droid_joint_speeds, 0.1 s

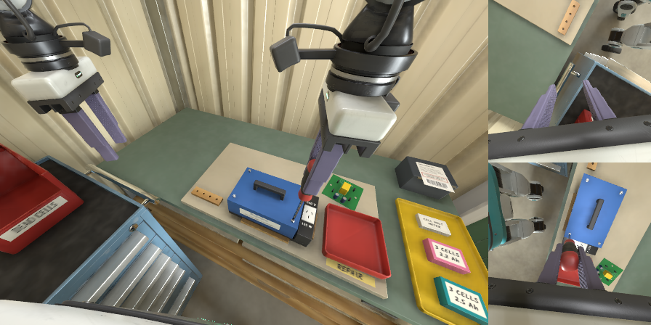R joints 151 20 -126 110 -37 71 159, 354 -85 264, 0 0 -100, 99 -14 0, 29. L joints 108 67 -81 106 -76 112 -28, 400 350 257, 1 0 -100, -94 -34 0, 54. Torso joints 376. Base. Head 8 45. Camera 151 11 498, 70 10 -71, 14 -99 0

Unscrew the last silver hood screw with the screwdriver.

[-0.03, -0.07, 0.00, 0.10, -0.14, -0.13, -0.03, 1.00, -0.01, 0.00, 0.00, -0.01, -0.01, 0.00, -0.01, 0.58, 0.000, 0.000, 0.000, 0.00, 0.00, 0.00]
